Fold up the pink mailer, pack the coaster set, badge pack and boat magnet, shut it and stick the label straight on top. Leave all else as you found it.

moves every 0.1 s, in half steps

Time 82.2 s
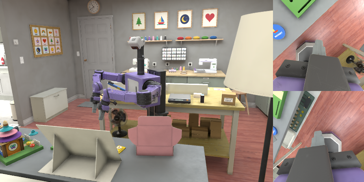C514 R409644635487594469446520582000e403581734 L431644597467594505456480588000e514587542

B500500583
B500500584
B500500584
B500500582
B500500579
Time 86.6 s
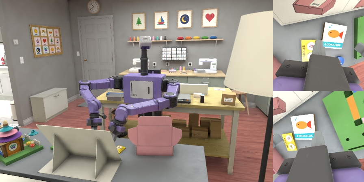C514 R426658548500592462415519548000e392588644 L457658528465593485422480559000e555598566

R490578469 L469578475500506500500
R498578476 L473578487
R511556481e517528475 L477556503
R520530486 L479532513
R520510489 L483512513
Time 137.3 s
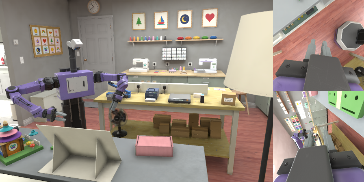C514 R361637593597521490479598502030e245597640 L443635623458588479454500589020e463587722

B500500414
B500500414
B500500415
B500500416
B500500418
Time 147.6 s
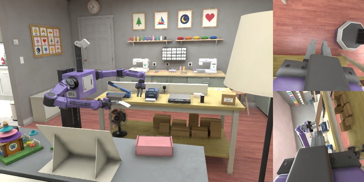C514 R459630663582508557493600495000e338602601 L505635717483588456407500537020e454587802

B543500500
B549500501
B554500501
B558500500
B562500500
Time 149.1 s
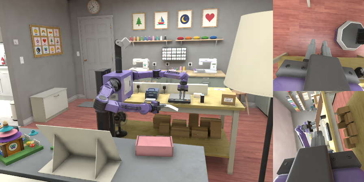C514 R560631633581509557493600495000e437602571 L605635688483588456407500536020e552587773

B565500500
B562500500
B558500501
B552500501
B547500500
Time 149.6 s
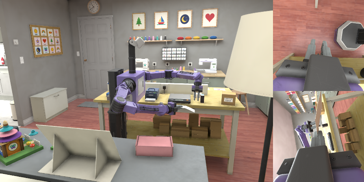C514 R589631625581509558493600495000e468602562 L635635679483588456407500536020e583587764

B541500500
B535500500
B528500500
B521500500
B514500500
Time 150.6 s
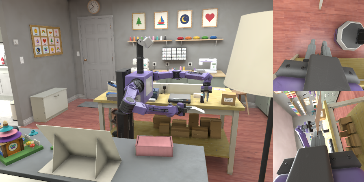C514 R603630617583509555493600495000e484603556 L650635670482588457408500539020e603587756

L499500497 B500500467
R499500497 B500500460
L499500497 B500500454
B500500447
B500500441
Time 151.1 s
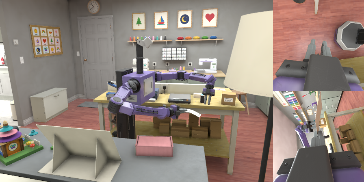C514 R589630600591509541492600497000e463602559 L644635644475588460415500553020e611587739

R498500499 B500500435
L499498497 B500500431
R498500499 B500500426
B500500422
L498500499 B500500419
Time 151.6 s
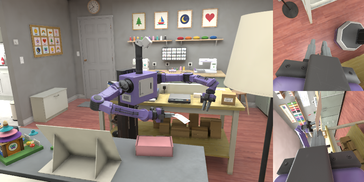C514 R561631578599509515492600499000e430602572 L626635606465588469433500574020e619587707

R497500501499502502500 B500500417
B500500415
B500500414
B500500415
B500500416
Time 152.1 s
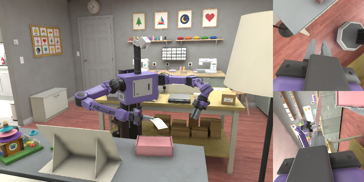C514 R523631563598509483491600502000e396602598 L593635569457588481459500591020e618587668

R500498500 B500500417
B500500419
B500500422
B500500426
B500500430
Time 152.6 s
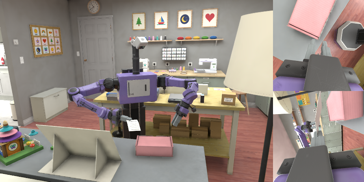C514 R485630561589509456492600504000e373602631 L554635546454588494487500599020e606587633

B500500436
B500500441
L502500501 B500500448
R503500499 B500500454
L503500502 B500500462
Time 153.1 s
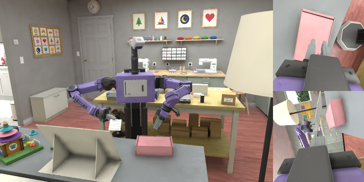C514 R459630565579509439493600506000e364602658 L524635538453588503507500600020e591587611

B500500469
B500500476
B500500484
R503500499500498500500 L504498500 B500500492
hold
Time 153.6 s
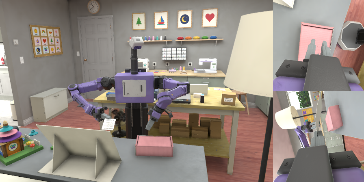C514 R451631568575509434493600506000e361602668 L515635536454588506513500599020e585587604

hold
L500500500
hold
hold
hold
hold
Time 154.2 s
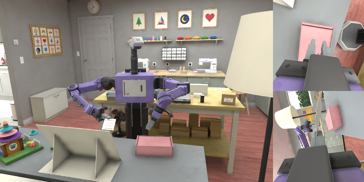C514 R452631568575509434493600506000e362602668 L515635536454588506513500599020e585587604

R541506489 L512504491
R583512477498502499500 L525508482500498500500
R617518467 L535514472
R629520462 L540516468500496500500
R632520461 L540516468500496500500
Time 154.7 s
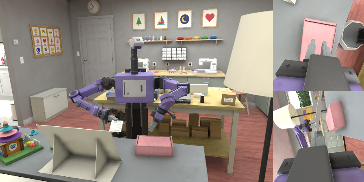C514 R466633563575508434493600505000e367617660 L519637533453588506512500599020e584588604

R632518464499502497500 L539514469
R632518464 L539514469500496500500
R635520463498504499500 L538514471
R635520463498504499500 L527512478
R635520463 L516508489
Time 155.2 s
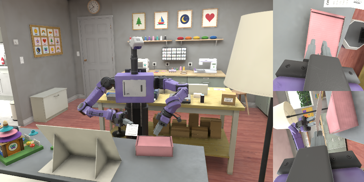C514 R492637556574507433495600504000e388640647 L526639527453588505510500600020e582589603

R633524462e637568460
R633528462498502499500e640556464
R632538461
R623542463498502499500
R590534474
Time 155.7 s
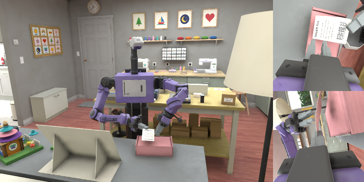C514 R518643548573506432496600504000e415651640 L527640526453588505510500600020e582589603

hold
hold
R504502500
hold
hold
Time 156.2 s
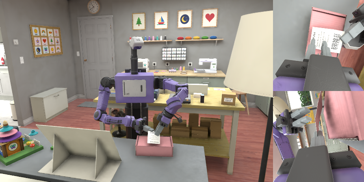C514 R524645546573505432496600503000e421652639 L527640526453588505510500600020e582589603

R503516499 L483524497
R503528502500498500500 L467548497
R503532502 L462568498
R502526501 L465574500
R500516500 L478568501e487536499
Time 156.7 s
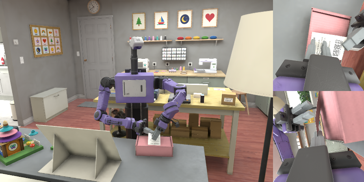C514 R525649547573505432496600503000e422652639 L522648526453588505510499600020e578593601

L490556501
R500498500 L497536501
R500492500500500500516
R502490501
R501492505
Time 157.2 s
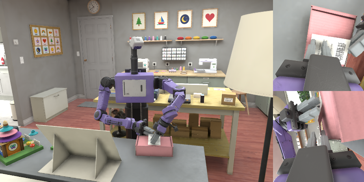C514 R525649547574505432496600503016e422652639 L521653526453588504510500600021e577596601

R502498517
R503500534
R504502549
R505500554
R505500542
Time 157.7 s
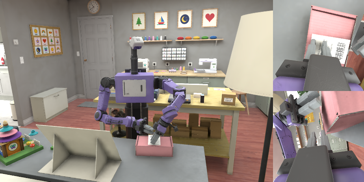C514 R525649554573505432496600503016e421655645 L521654526453588504510501600020e577596601

hold
hold
hold
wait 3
R500504496
R501506494
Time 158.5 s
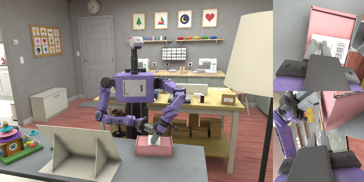C514 R526649557573505432496600503016e421656647 L521654526453588504510501600020e577596601

hold
R501504494
hold
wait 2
R461490514e462500517 L499494502
R422478531500500500540e422494531 L499476506
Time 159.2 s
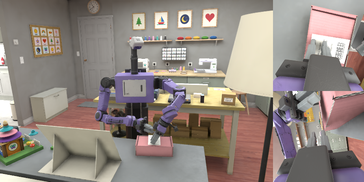C514 R525649557573505432496600503016e421656648 L521653526453588504510501600020e578596601

R385466534500500500540e386480535 L502470532
R377460532500498500539e379466529 L503472558
R406468522e407466517 L505504559
Re446478510 L506532538
L504538516
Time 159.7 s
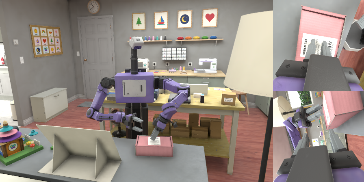C514 R506643563574506433496600504059e402652653 L522652534453588504509500600020e587594605

L502524504
L499490502
L500472507
L501468533500500500500
L505478559
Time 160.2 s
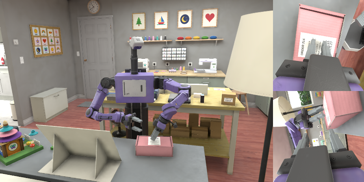C514 R505643562574506433496600504059e401651653 L522651535453588505510500600020e589593606

L506508557
L506532538e528514516
L503536515e511520509
L500518504
L500470500
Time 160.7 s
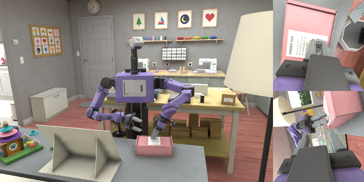C514 R505643562574506433496600504059e401651653 L523654542453588504509500600020e595594609

L502426504
L517390510
L536378519500500500540e534454525
L555384525
L561398526
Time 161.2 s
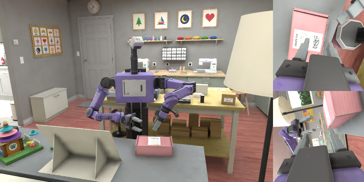C514 R505643562574505433496600504059e401651653 L527636545453588504509500600060e599587612

L549430519
hold
L511486504
hold
hold
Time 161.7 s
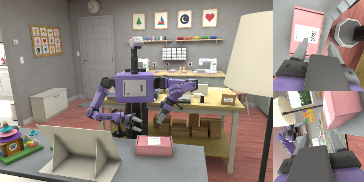C514 R505643562574506433496600504059e401651653 L533627547453588504509500600060e603584616

hold
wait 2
R499498502
R498498503
hold
hold
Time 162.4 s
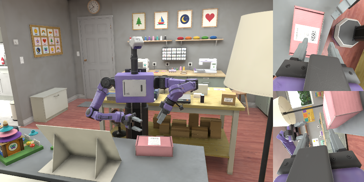C514 R505643563574506433496600504059e401651653 L533627547453588504509500600060e603584616

hold
hold
hold
hold
hold
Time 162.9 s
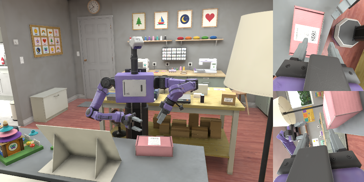C514 R505643563574506433496600504059e401651653 L533627547453588504509500600060e603584616

hold
hold
hold
hold
hold
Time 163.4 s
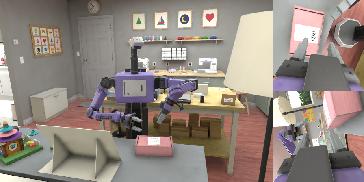C514 R505643563574506433496600504059e401651653 L533627547453588504509500600060e603584616

done
